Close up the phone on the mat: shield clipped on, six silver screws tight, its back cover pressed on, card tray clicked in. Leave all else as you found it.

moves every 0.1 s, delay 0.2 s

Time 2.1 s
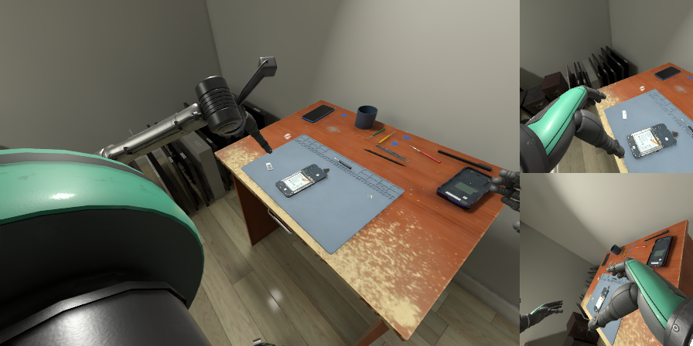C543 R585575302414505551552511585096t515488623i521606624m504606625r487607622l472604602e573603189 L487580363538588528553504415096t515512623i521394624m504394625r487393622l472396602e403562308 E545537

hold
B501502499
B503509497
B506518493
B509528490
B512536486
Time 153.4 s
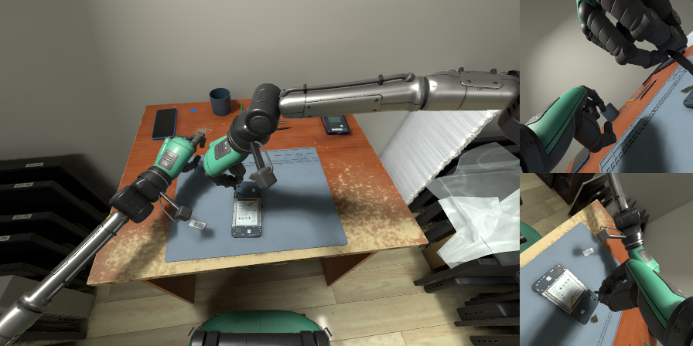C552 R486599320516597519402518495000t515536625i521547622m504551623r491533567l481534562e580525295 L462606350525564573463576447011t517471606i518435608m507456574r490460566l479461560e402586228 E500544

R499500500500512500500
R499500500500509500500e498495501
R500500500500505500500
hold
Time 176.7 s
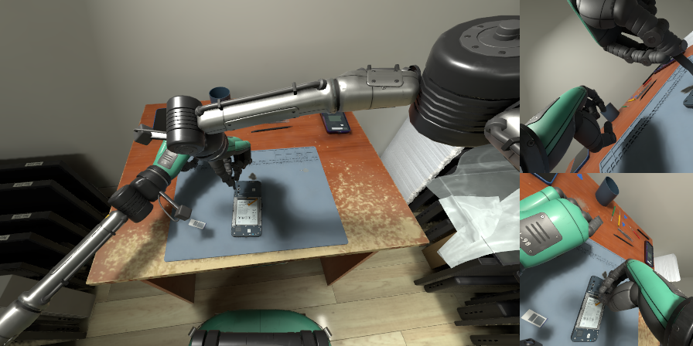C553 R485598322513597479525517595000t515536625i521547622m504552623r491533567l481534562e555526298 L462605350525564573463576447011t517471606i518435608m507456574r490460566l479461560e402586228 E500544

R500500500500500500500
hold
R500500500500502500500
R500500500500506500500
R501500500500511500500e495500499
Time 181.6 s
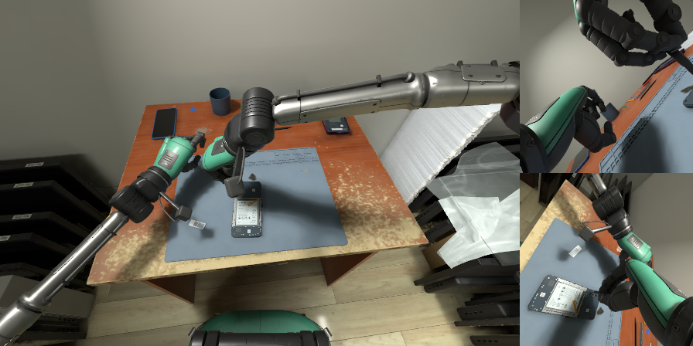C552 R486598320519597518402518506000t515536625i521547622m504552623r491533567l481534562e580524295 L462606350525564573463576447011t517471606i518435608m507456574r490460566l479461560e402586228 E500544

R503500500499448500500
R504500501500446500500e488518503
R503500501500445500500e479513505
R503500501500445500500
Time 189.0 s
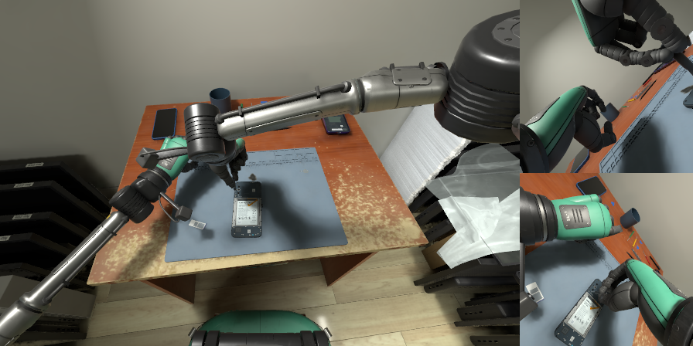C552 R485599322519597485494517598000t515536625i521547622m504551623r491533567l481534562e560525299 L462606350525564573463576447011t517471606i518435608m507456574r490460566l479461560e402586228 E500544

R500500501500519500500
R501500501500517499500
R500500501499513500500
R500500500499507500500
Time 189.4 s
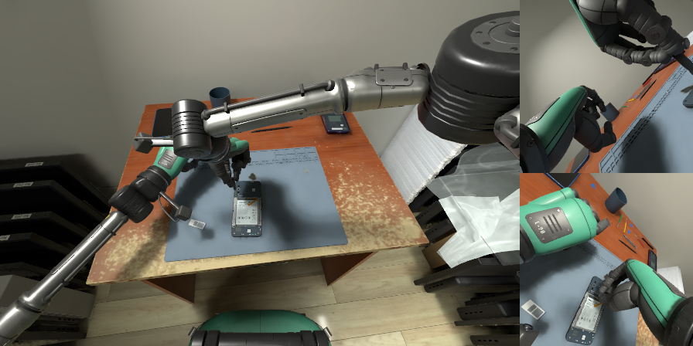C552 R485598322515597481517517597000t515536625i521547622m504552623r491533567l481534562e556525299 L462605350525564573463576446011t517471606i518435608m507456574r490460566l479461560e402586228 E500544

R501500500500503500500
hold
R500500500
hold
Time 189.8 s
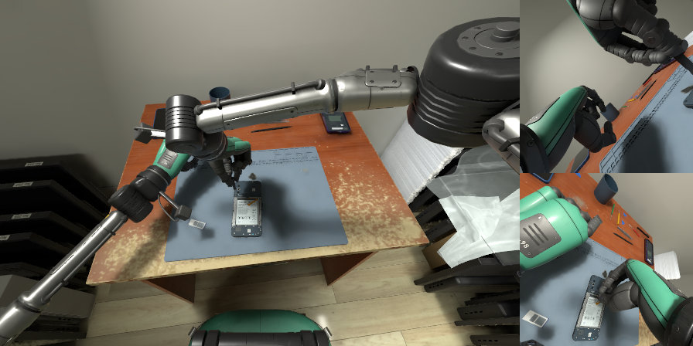C553 R485598322513597479526517595000t515536625i521547622m504552623r491533567l481534562e555526298 L462605350525564573463576447011t517471606i518435608m507456574r490460566l479461560e402586228 E500544

hold
R501498500500501500500
R502497500500499500500
R501497500500495500500
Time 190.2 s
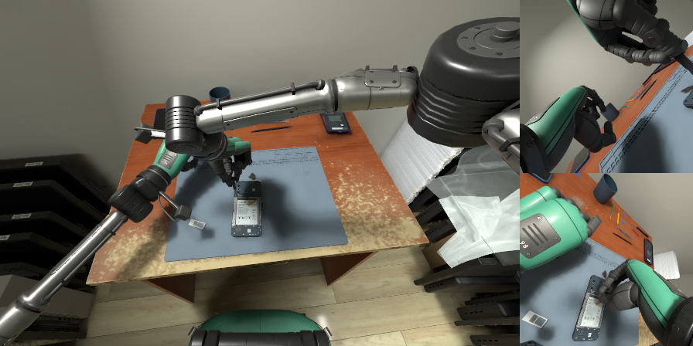C553 R485598322513597479526517595000t515536625i521547622m504552623r491533567l481534562e555526298 L462605350525564573463576447011t517471606i518435608m507456574r490460566l479461560e402586228 E500544

R500498500500487500500
R499499499500477500500e513492499
R499499498500465500500
R499499497501453500500
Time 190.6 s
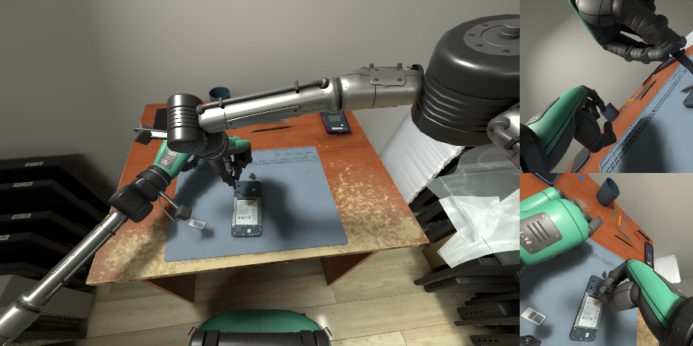C553 R486597322516597480515517597000t515536625i521547622m504552623r491533567l481534562e558524298 L462605350525564573463576447011t517471606i518435608m507456574r490460566l479461560e402586228 E500544

R499500496500446500500e532493497
R500500496500444500500e534493495
R501500496500444500500e532495494
R501500496500443501500e528499494
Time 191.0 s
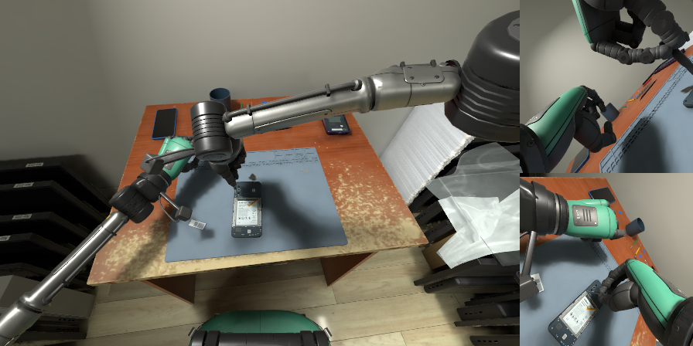C552 R486598322526597496444518581000t515536625i521547622m504552623r491533567l481534562e569522297 L462606350525564573463576447011t517471606i518435608m507456574r490460566l479461560e402586228 E500544

R502500497500445501500e524500494
R502499498500449501500e517497495
R502498499500452500500
R502499499500453500500
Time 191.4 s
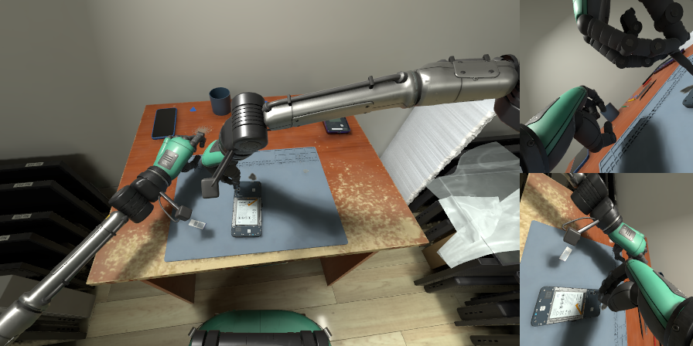C552 R486598321522597513406518529000t515536625i521547622m504552623r491533567l481534562e578520295 L462605350525564573463576447011t517471606i518435608m507456574r490460566l479461560e402586228 E500544

R503500499499453500500
R503501500499450500500
R503500500500446500500e488521504
R503500500500443500500
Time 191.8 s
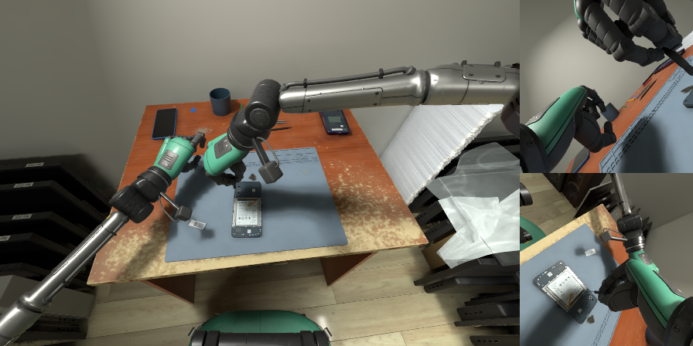C552 R487598321508597524411518458000t515536625i521547622m504552623r491533567l481534562e579528295 L462606350525564573463576447011t517471606i518435608m507456574r490460566l479461560e403586228 E500544

R503500501500443500500e473512506
R503500501500449500500
R502499502500458500500
R501500501500475500500
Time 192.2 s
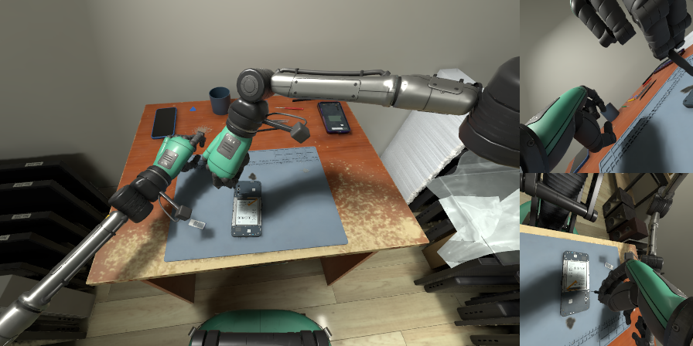C553 R487597321491597523457517411000t515536625i521547622m504552623r491533567l481534562e570533297 L462605350525564573463576447011t517471606i518435608m507456574r490460566l479461560e402585228 E500544

R500501501500493500500
R500502500501505499500e502497500
R500501499501509499500
R500500499500509500500
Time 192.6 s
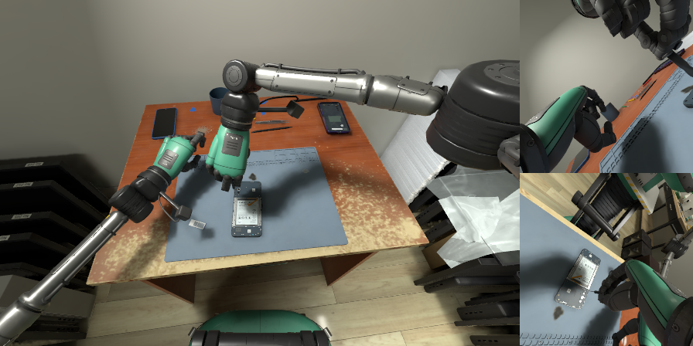C552 R487598321485597520482517403000t515536625i521547622m504552623r491533567l481534562e566534297 L462605350525564573463576447011t517471606i518435608m507456574r490460566l479461560e402586228 E500544

R500500500500508500500
R500500500500506500500
hold
hold
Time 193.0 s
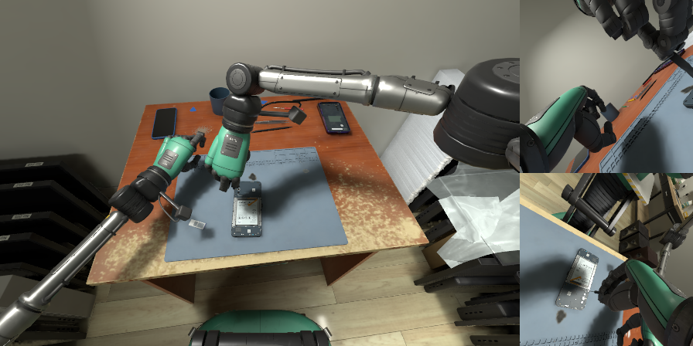C552 R487598321488597522472518406000t515536625i521547622m504552623r491533567l481534562e568533297 L462605350525564573463576447011t517471606i518435608m507456574r490460566l479461560e402586228 E500544

hold
R501500500
hold
hold
hold
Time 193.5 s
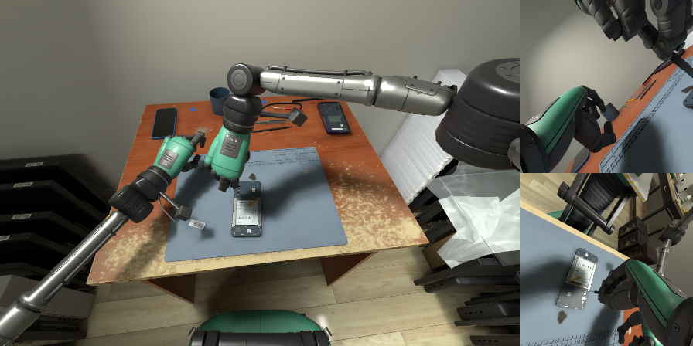C552 R487598321488597522471518406000t515536625i521547622m504552623r491533567l481534562e569533297 L462605350525564573463576447011t517471606i518435608m507456574r490460566l479461560e402586228 E500544

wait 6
R499500499
hold
hold
hold
hold
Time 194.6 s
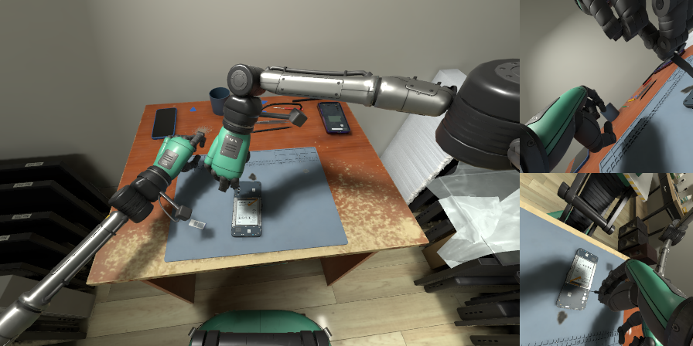C552 R487599321488597522471518406000t515536625i521547622m504552623r491533567l481534562e568534297 L462605350525564573463576447011t517471606i518435608m507456574r490460566l479461560e402586228 E500544

R500499500
R500498500
R501498500
R501499500
hold
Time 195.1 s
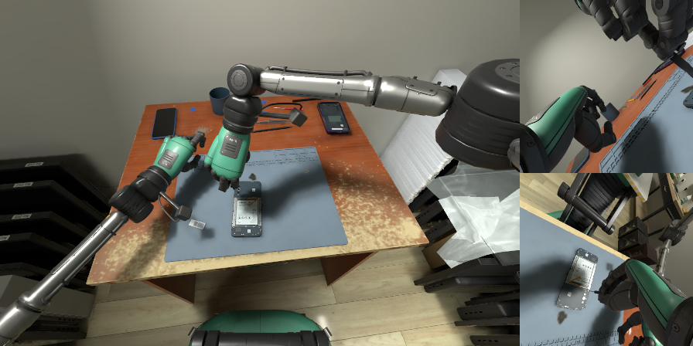C552 R487598321488597522471517406000t515536625i521547622m504552623r491533567l481534562e568533297 L462605350525564573463576447011t517471606i518435608m507456574r490460566l479461560e402586228 E500544

R500501500
hold
hold
hold
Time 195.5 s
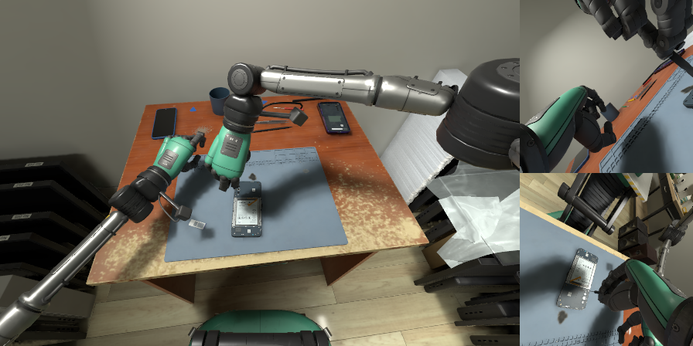C552 R487598321488597522471518406000t515536625i521547622m504552623r491533567l481534562e569534297 L462605350525564573463576447011t517471606i518435608m507456574r490460566l479461560e402586228 E500544

hold
R500500500
R500501500500504500500
R500501499500509500500
R500501499500514500500
R500500499500516500500e510496498
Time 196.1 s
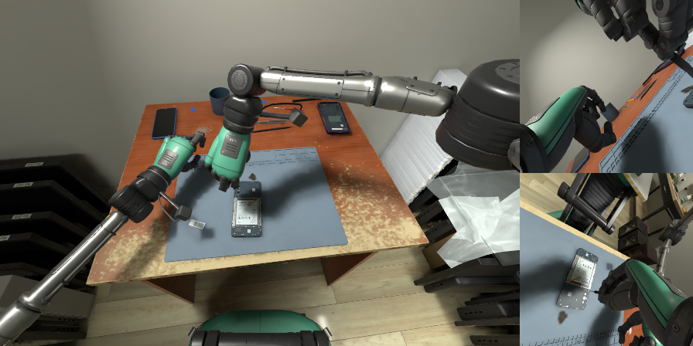C552 R487599321488597522468518407000t515536625i521547622m504552623r491533567l481534562e570534297 L462605350525564573463576447011t517471606i518435608m507456574r490460566l479461560e402586228 E500544

R499500499500517500500
R499500499500518500500
R499501499500518500500
R499500499500518500500
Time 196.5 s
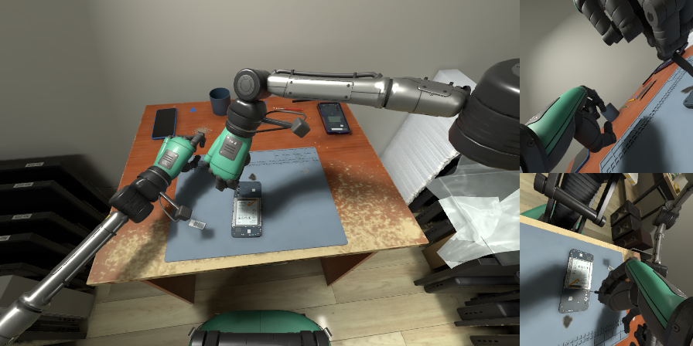C552 R487599321494597524448518416000t515536625i521547622m504552623r491533567l481534562e573533296 L462605350525564573463576447011t517471606i518435608m507456574r490460566l479461560e402586228 E500544

R499500500500518500500e508493499
R498500500500518501500
R499500500500518501500
R499500499500518500500
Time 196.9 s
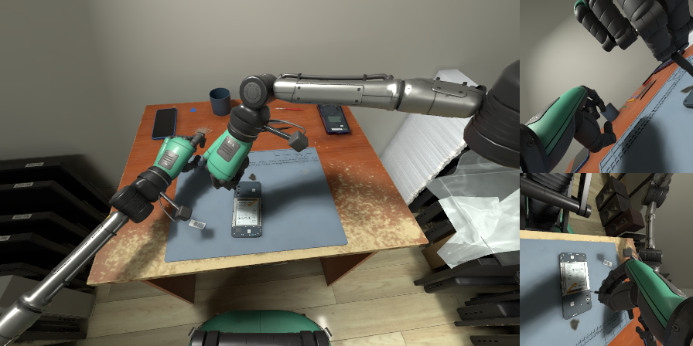C552 R487599321500597525429518432000t515536625i521547622m504551623r491533567l481534562e577531296 L462606350525564573463576447011t517471606i518435608m507456574r490460566l479461560e402586228 E500544

R499500499500515500500
R499500500500512500500
R499500500500507500500
hold
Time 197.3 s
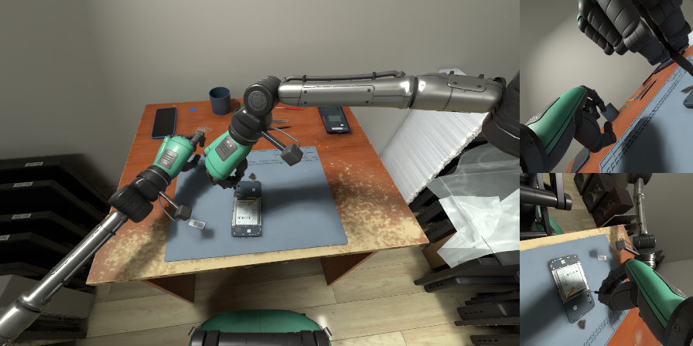C553 R486598320506597525414517452000t515536625i521547622m504552623r491533567l481534562e579528295 L462605350525564573463576447011t517471606i518435608m507456574r490460566l479461560e402586228 E500544

hold
hold
R500500500500504500500
R500500500500509500500e502493499
R499500500500514500500
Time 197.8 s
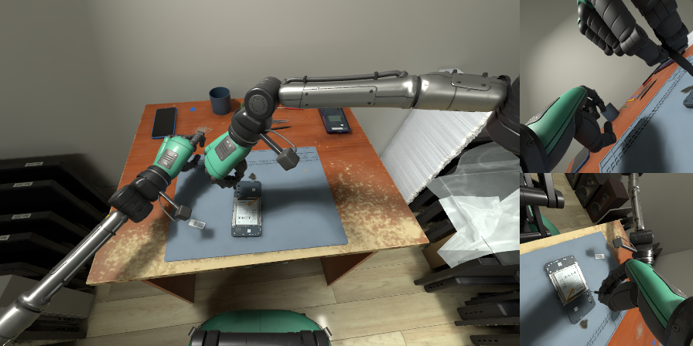C553 R486598320507597524412518456000t515536625i521547622m504552623r491533567l481534562e579528295 L462605350525564573463576447011t517471606i518435608m507456574r490460566l479461560e402586228 E500544

R499500500500517500500
R498501499500519500500
R499500500500519500500
R498500500500519501500e498488500
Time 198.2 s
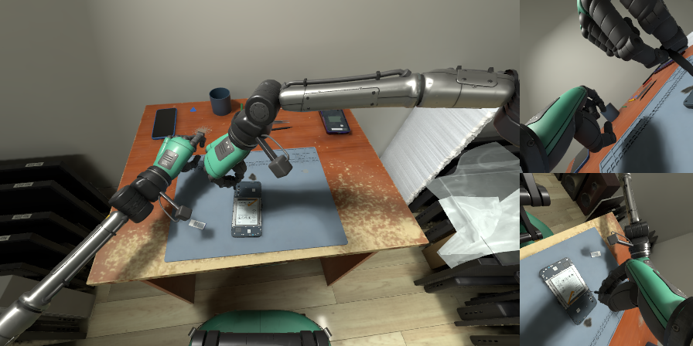C552 R486599320512597522405518473000t515536625i521547622m504551623r491533567l481534562e579525295 L462605350525564573463576447011t517471606i518435608m507456574r490460566l479461560e402586228 E500544

R499500501500519501500
R499500500500519500500
R499500501500519500500
R499500501500519500500
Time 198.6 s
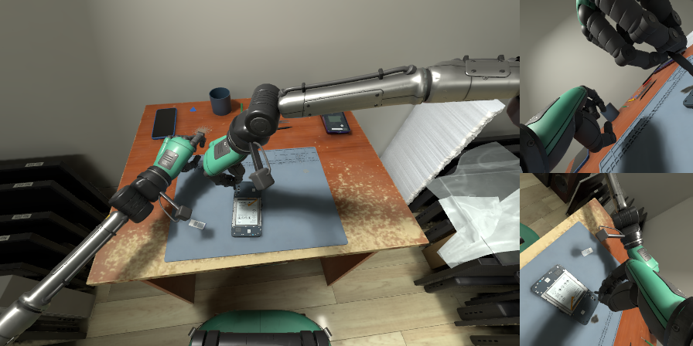C552 R486599320517597518401517502000t515536625i521547622m504552623r491533567l481534562e578520295 L462605350525564573463576447011t517471606i518435608m507456574r490460566l479461560e402586228 E500544

R499500501500519500500
R499500501500519500500
R499500501500519500500e491496502
R499500501500519500500
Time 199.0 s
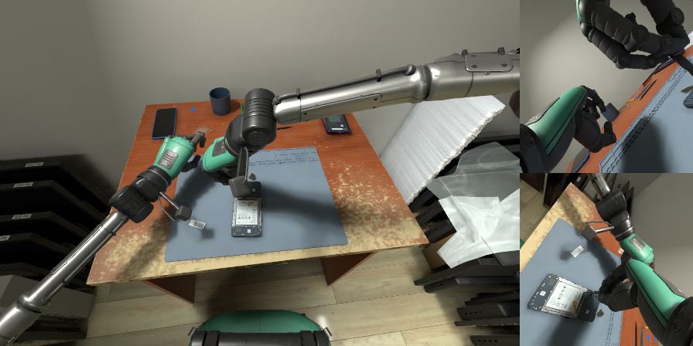C552 R486599320521597513405517528000t515536625i521547622m504552623r491533567l481534562e576519295 L462605350525564573463576447011t517471606i518435608m507456574r490460566l479461560e402586228 E500544

R499500501500519500500
R499500501500519500500
R499501501500519500500
R499500501500519500500
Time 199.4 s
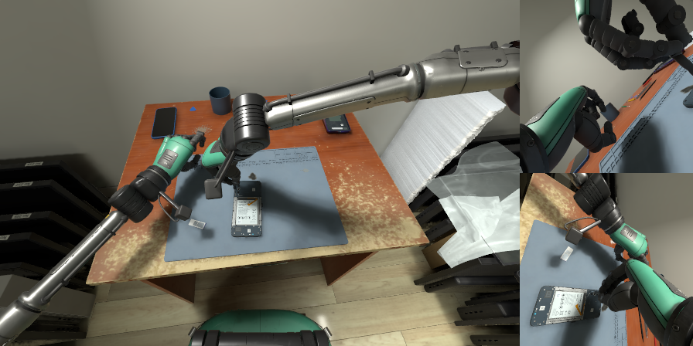C553 R485598321524597508414517549000t515536625i521547622m504552623r491533567l481534562e573518296 L462605350525564573463576447011t517471606i518435608m507456574r490460566l479461560e402586228 E500544

R499500501500519500500e489500502
R500500501500519500500
R500500501500518500500
R500501501500516500500
